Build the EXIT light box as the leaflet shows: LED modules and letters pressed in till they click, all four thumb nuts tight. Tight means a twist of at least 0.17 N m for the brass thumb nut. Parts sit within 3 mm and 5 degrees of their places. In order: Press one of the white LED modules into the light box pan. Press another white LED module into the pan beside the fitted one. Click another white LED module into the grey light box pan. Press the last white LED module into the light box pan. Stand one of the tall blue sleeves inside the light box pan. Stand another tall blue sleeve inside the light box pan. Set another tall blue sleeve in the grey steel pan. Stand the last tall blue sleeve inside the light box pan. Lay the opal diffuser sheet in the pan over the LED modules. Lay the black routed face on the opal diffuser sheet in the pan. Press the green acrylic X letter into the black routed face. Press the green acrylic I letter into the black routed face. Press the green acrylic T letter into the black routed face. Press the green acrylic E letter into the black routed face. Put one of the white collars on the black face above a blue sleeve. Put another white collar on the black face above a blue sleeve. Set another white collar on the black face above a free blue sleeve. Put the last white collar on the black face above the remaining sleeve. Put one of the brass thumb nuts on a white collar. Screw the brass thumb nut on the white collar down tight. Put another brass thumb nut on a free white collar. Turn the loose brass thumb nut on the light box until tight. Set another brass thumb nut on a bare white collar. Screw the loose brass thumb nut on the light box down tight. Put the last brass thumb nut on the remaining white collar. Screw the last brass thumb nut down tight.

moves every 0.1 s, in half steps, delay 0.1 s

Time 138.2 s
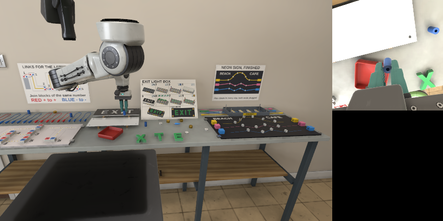C522 R437608514500600500600500504016e389544447

B505478500
B506473500
R500500500 B507468500
B508464500
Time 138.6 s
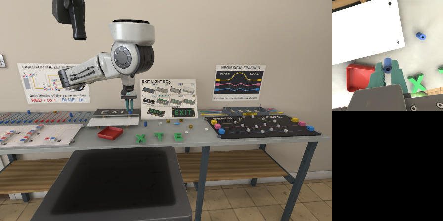C522 R447608517500600500600500504016e399544450

B508459500
B509454500
B511449500
B512446499
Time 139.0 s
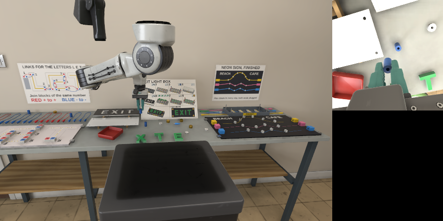C522 R464608523500600500600500504016e416544456

B512443499
B512439500
B513437500
B514435500
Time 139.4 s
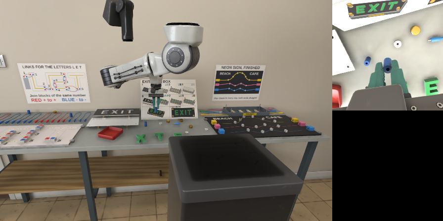C522 R489608531500600500600500504016e441544464

B514433500
B514431500
B515430500
B515430499
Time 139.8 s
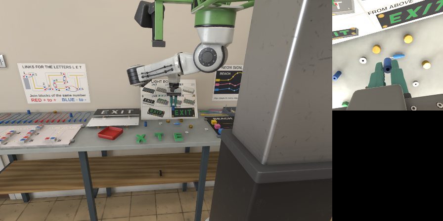C522 R519608541500600500600500504016e471544474

B514430499
B514430500
B515430500
B515432500
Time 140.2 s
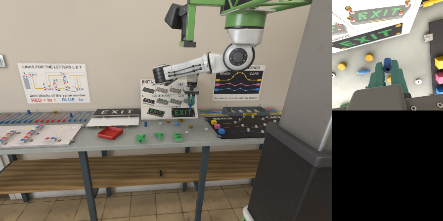C522 R546608549500600500600500503016e501544484

B514434500
B513436500
B512439500
B512442499
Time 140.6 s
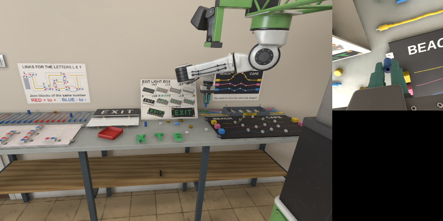C522 R579608560500600500600500503016e530544493

B512445499
B511448500
B510453500
B509457500
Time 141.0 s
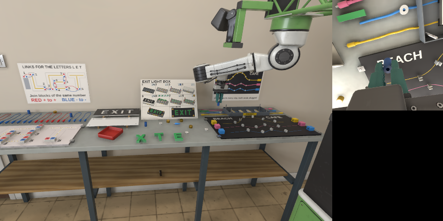C522 R603608568500600500600500503016e555544501

B508461500
B507467500
B506472500
B505477500
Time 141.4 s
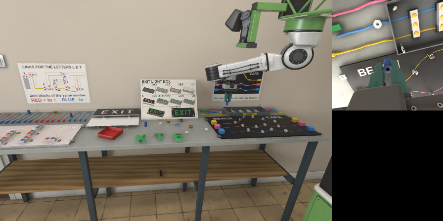C522 R620608574500600500600500503016e572544507

B504482500
B502487500
B501493500
hold
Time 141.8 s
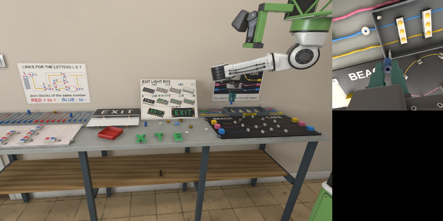C522 R628608576500600500600500503016e580544509

hold
hold
hold
hold
R500500510
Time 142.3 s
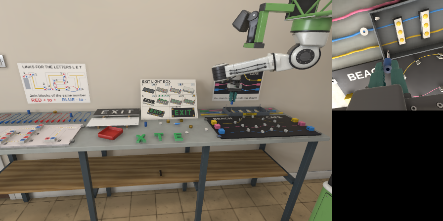C522 R629608576500600500600500503016e580544510

R498500523
R495498544
R494498560
R493500567
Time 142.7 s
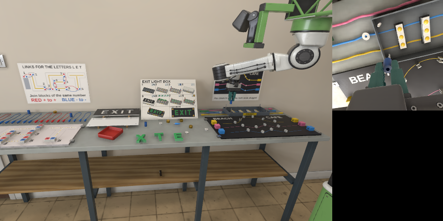C522 R628608581500600500600500503016e582543513

R492500566
R494498550e523488534
R497498532
R498498516
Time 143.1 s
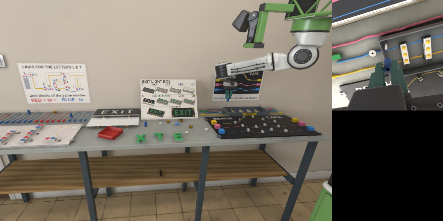C522 R626608594500600500600500503016e588542522

hold
hold
R501500498500498500500
hold
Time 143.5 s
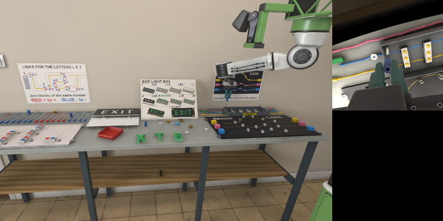C522 R626608597500600500600500503016e589541523

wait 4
R502500501
hold
hold
hold
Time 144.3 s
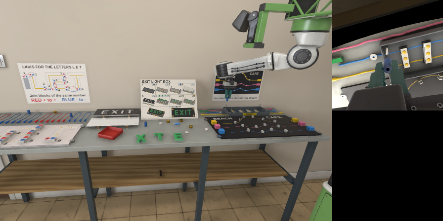C522 R627608597500600500600500504016e590542523

R500504500
R500512500
R499520502
R499526502
R499526502
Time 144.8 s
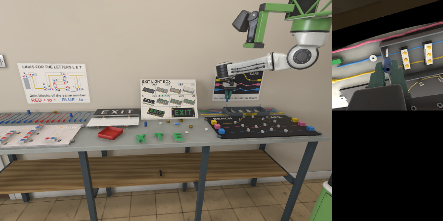C522 R626611597500600500600500504016e590543523

R500520500
R500516500
R500512500
R500508500
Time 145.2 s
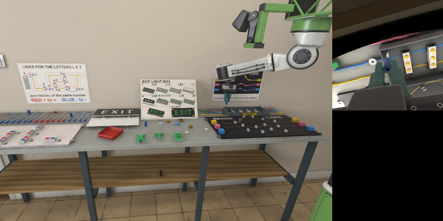C522 R626615597500600500600500504016e591546523

hold
hold
R501500498
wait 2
R500506500
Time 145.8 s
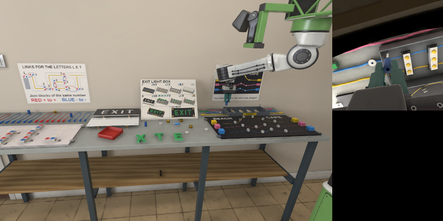C522 R626617597500600500600500504016e591546523

R500514500
R500524500
R501532498
R501536498e507512500
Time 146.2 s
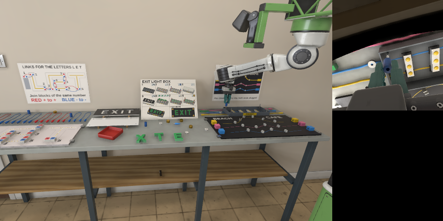C522 R626620597500600500600500504016e592548523

R500534500
R500526500
R500518500500500500512
R500508500
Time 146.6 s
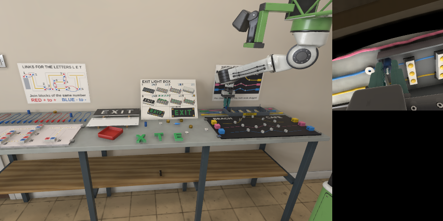C522 R626627597500600500600500504016e594551523

hold
hold
hold
hold
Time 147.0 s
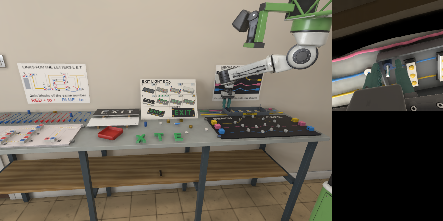C522 R626628597500600500600500504028e594551523

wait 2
R500488500
R498474499
R497454498
R491444491502500501522
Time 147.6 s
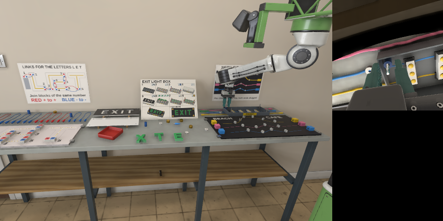C522 R626626597500600500600500504028e593550523

R476446478
R457456464503500500500e453476456
R438474450506500499500e444484434
R423490439507500500500e442496416
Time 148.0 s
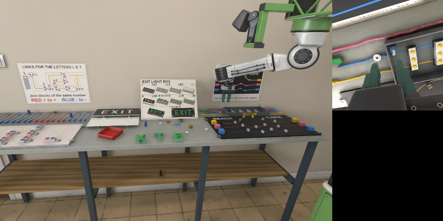C522 R623616594500600501600500504031e586545517

R416500432507500500500e447502407
R414500431507500500500
R414498431507500500500
R414500431507500500500
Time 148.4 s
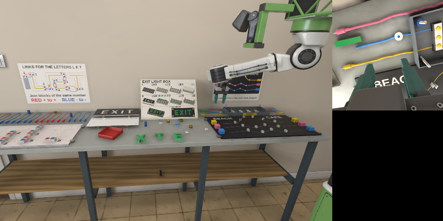C522 R604613579499600508600500504050e575545498

R414500431507500500500e473496401
R415500433507500500500e479494403
R420500437506500502500e486496411
R430500444506500502500e492498423
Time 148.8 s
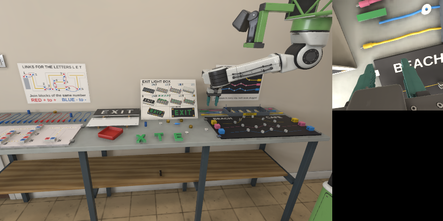C522 R586613564499599514600500504050e569545476

R449498458504500501500
R467498474503500500500
R485500487502500501500
hold
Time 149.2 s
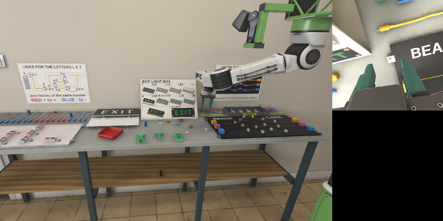C522 R574613555499599517600501504050e568545463

hold
hold
hold
B500502500
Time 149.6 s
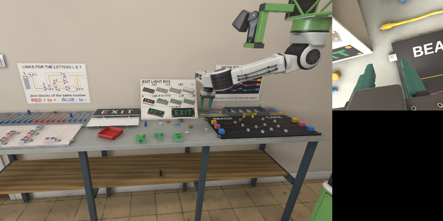C522 R573614554498598518600501504050e568545462

B500504500
B500506500
B500508500
B500511500
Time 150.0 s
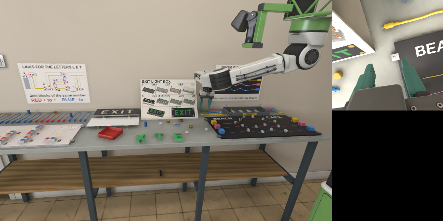C522 R571614554498598518600502504050e566545462

B500513500
B500515500
B500517500
B500519500
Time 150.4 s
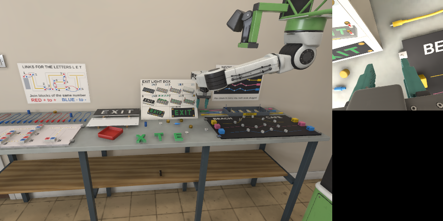C522 R565614553498598518600502504050e561545461

B500521500
B500523500
B500525500
B500527500
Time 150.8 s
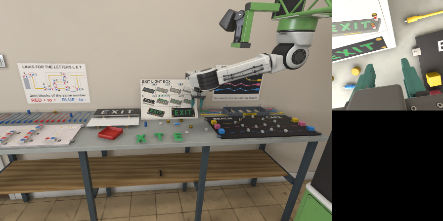C522 R555614552498598518600501504050e551545460

B500530500
B500531500
B500533500
B500535500
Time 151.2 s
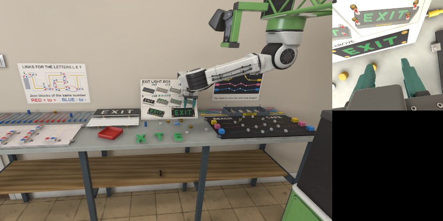C522 R542614551498598518600501504050e538545459

B500536500
B500538500
B500539500
B500541501
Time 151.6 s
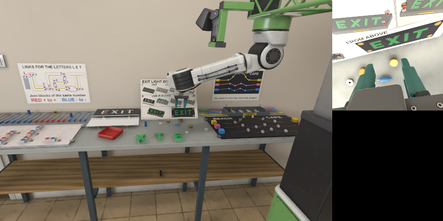C522 R525614549498598518600501504050e522545457

B500543500
B500544500
B500545501
B500546500
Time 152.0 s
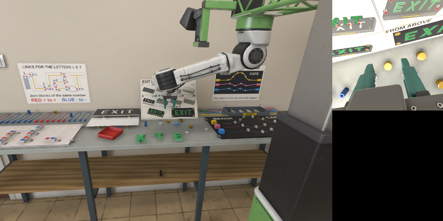C522 R508614547498598517600501504050e503545455

B500548500
B500549500
B500550500
B500551500
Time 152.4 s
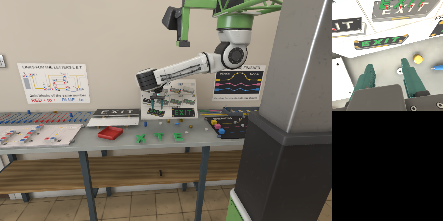C522 R487614545498598518600501504050e482545453

B500552500
B500553500
B500553500
B500554500
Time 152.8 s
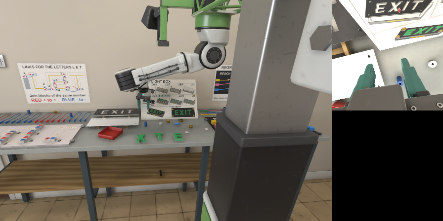C522 R464614542498598518600501504050e459545450

B500555500
B500555501
B500555501
B500556500
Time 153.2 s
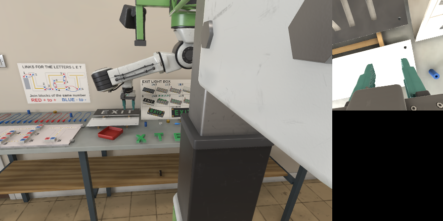C522 R436614539498598518600501504050e434545447

B500556500
B500556500
B500556500
B500556500
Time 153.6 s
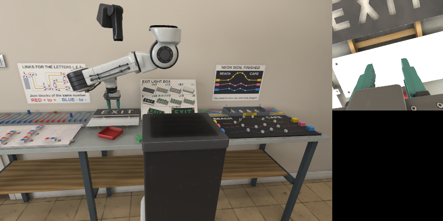C522 R411614536498598518600501504050e409545445

B500556500
B500556500
B500556500
B500556500
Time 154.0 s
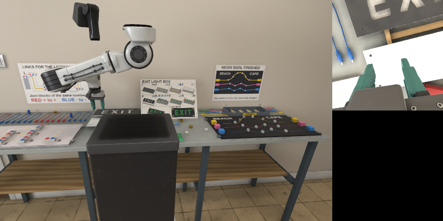C522 R386614533498598518600501504050e384545442

B500555500
B500554501
B500554501
B500553500
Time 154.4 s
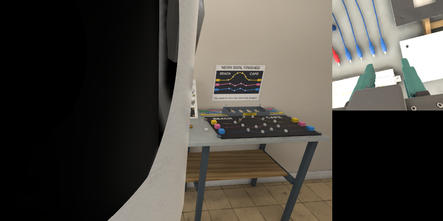C522 R361614530498598517600501504050e359545439

B500552500
B500551500
B500550500
B500550500
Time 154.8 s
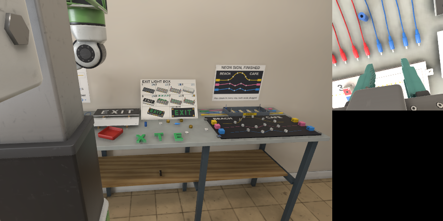C522 R338614528498598518600501504050e336545436

B500549500
B500547500
B500546500
B500545500
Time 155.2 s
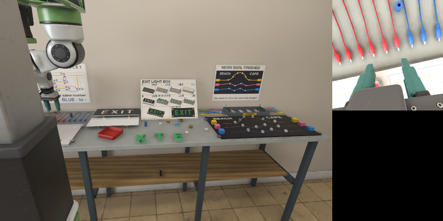C522 R317614525498598518600501504050e314545434

B500543500
B500542500
B500540500
B500539501
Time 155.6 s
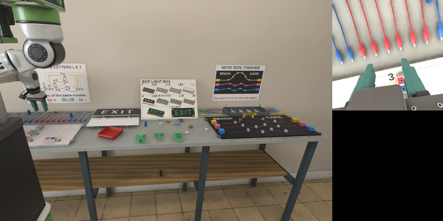C522 R297614523498598518600501504050e294545432

B500537501
B500535500
B500534500
B500532500
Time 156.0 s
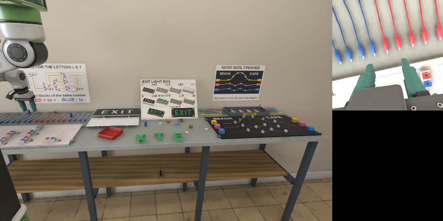C522 R281614521498598518600501504050e278545430

B500530500
B500528500
B500527500
B500525500
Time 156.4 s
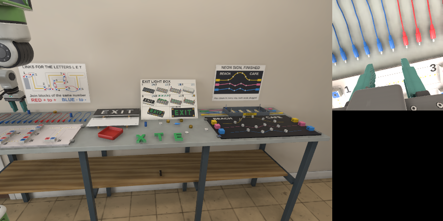C522 R267614520498598518600501504050e264545428

B500522500
B500520500
B500518500
B500517500
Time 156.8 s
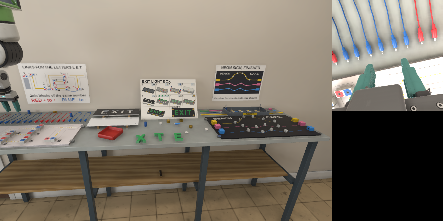C522 R258614519498598518600501504050e254545427

B500514500
B500512500
B500510500
B500507500
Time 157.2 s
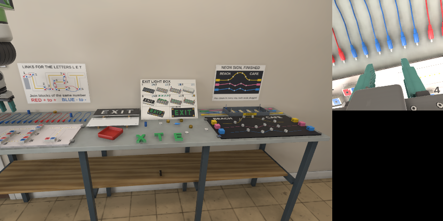C522 R252614518498598517600501504050e247545426

B500505500
B500504500
hold
hold
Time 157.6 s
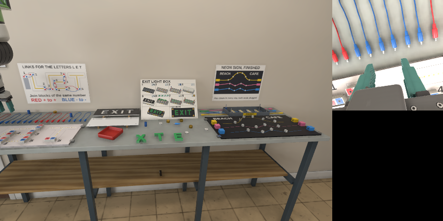C522 R249614518498598518600501504050e245545426

hold
hold
hold
R500500503
R499500512
